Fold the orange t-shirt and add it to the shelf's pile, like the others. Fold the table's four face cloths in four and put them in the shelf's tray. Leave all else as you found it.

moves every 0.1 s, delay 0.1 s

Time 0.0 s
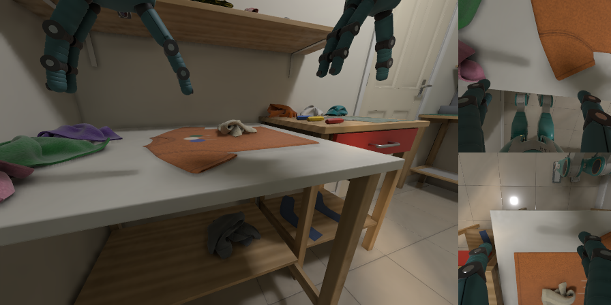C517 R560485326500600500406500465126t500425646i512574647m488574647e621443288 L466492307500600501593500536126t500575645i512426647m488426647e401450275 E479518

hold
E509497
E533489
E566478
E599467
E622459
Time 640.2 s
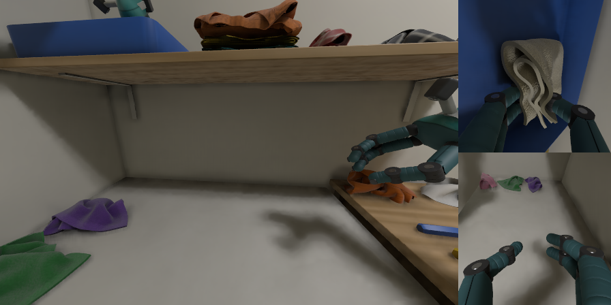C517 R558524309420558518514488598035t500473646i512526646m488525647e624510229 L445463377503572569504431572004t500515646i512493648m488493648e404443276 E503517

hold
L500501499
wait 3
Lt500488495
Lt500491496i500508496m500507496
Lt500499499i500497498m500496498
Lt500508500i500487499m500486499
Lt500510500i500486499m500485499
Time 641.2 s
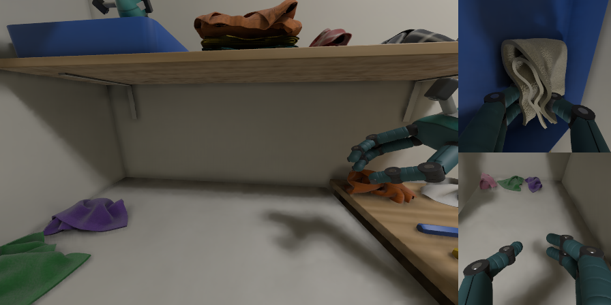C517 R558524309420558518514488598035t500473646i512526646m488525647e624510229 L445464376503573568504432573008t500515645i512490648m488490647e403443276 E503517

Lt500510500i500486499m500486499
Li500492499m500493500
Lt500501500i500497500
hold
Li500501500m500501500
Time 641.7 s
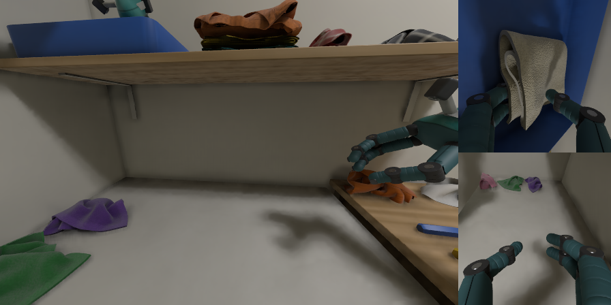C517 R558524309420558518514488598035t500473646i512526646m488525647e624510229 L445464376503573568504432573030t500524645i512477647m488477646e403443276 E503517

hold
Li500501500
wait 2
L500499499499500500500
L499499497
L499498495499500500500
L499499494498500500500
L500498494
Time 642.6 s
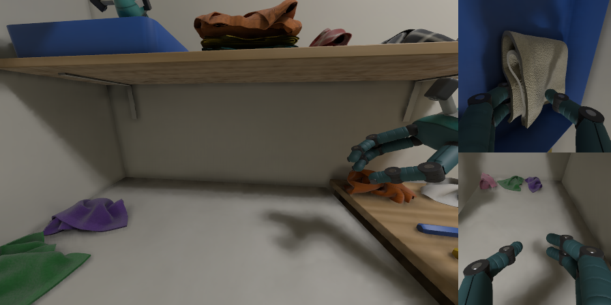C517 R558524309420558518514488598035t500473646i512526646m488525647e624510229 L445464374503575566504433575030t500524645i512477647m488477646e403442276 E503517

L500498495498500500500
L500497496498500500500
L500497496498500500500
L500497495498500499500
L500497495
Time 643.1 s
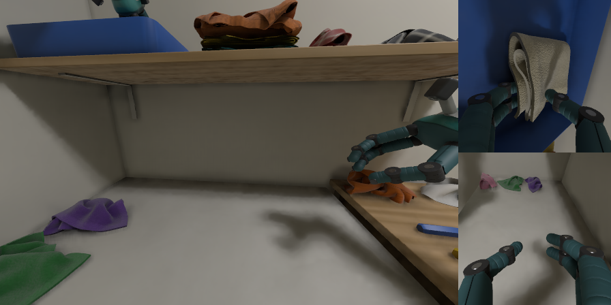C517 R558524309420558518514488598035t500473646i512526646m488525647e624510229 L445462371504577564504436577030t500524645i512477647m488477646e403441275 E503517

L499496495499500500500
L499496496
L500496496499500500500
L500496496
L500496496499500500500
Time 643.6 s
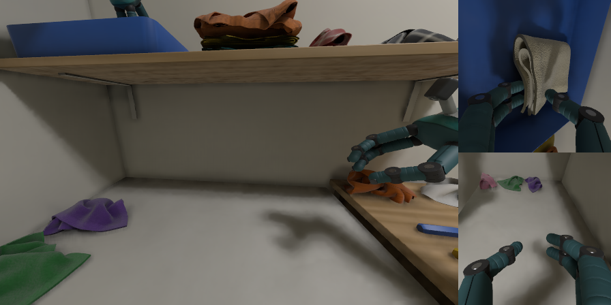C517 R558524309420558518514488598035t500473646i512526646m488525647e624510229 L444460369504578563504437578030t500524645i512477647m488477646e402440274 E503517

L500496496
L500496497
L500495497
L500495497
L500495497
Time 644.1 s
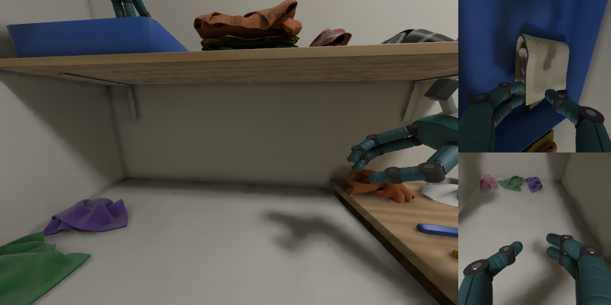C517 R558524309420558518514488598035t500473646i512526646m488525647e624510229 L444458367504578562504438578030t500524645i512477647m488477646e402439274 E503517

L500495498499500500500
L499495498e502494499
L500495498
L500495498
L500495498
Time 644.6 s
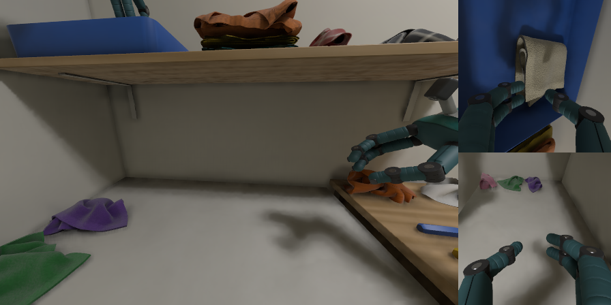C517 R558524309420558518514488598035t500473646i512526646m488525647e624510229 L444455366504579561504438579030t500524645i512477647m488477646e402437273 E503517

L500496499
hold
hold
hold
L500497500
L500492499
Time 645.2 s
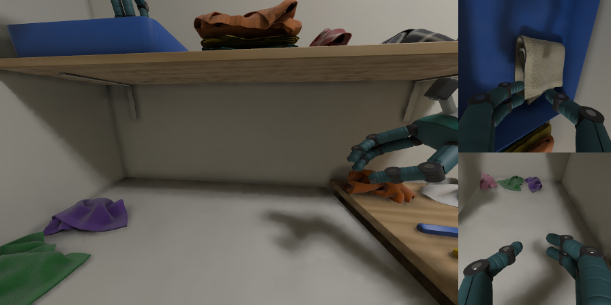C517 R558524309420558518514488598035t500473646i512526646m488525647e624510229 L444454366504579561504438579030t500524645i512477647m488477646e402436273 E503517

L500486498
L500482497501500501500
L500480497502500501500
L499480497
L500480497501500500500
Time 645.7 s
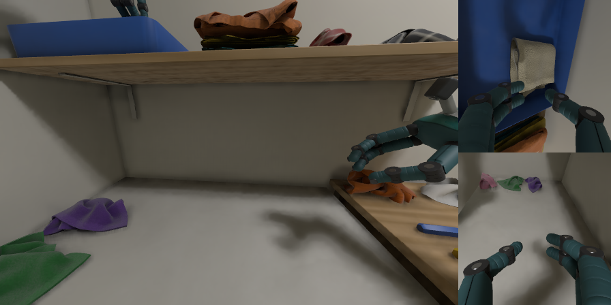C517 R558524309420558518514488598035t500473646i512526646m488525647e624510229 L444444364503578563504437578030t500524645i512477647m488477646e405432272 E503517

L500480498
L500485498501500500500
L500489499
hold
L500499500
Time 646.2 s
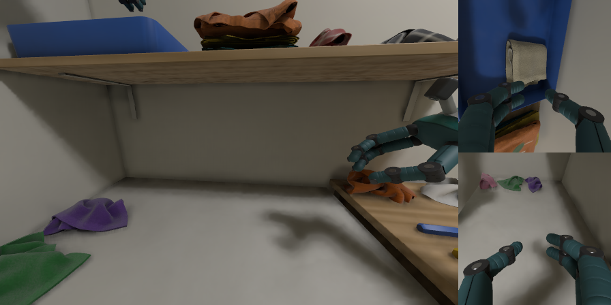C517 R558524309420558518514488598035t500473646i512526646m488525647e624510229 L444437363503577564504436577030t500524645i512477647m488477646e407430272 E503517

hold
hold
B499500500
B491497500
B477492500
B463487499
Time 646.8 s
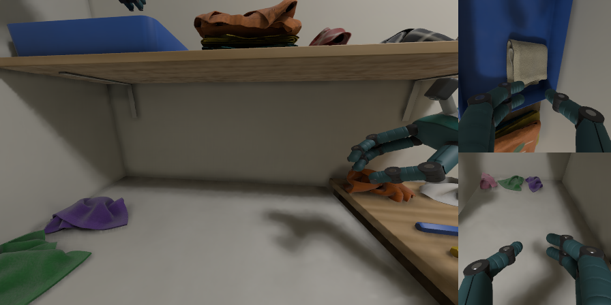C517 R559525307421558518514489598035t500473646i512526646m488525647e625509225 L444438361503577563504437577030t500524645i512477647m488477646e408430268 E503517

B454484499
L502496494 B451483499
B456485499
B467489499
B482494500
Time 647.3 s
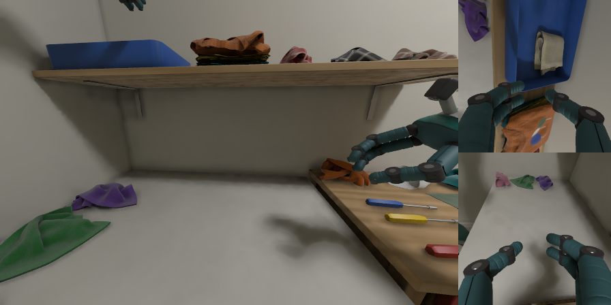C518 R560526307420558519515488598035t500473646i512526646m488525647e626511227 L446438361503577564504436577030t500524645i512477647m488477646e408431271 E503517

hold
hold
hold
hold
hold
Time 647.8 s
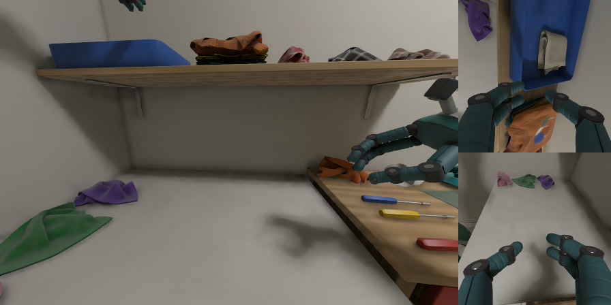C517 R559527309420558518513489598035t500473646i512526646m488525647e626512229 L444440362503577564503436577030t500524645i512477647m488477646e408432270 E503517

hold
hold
hold
hold
hold
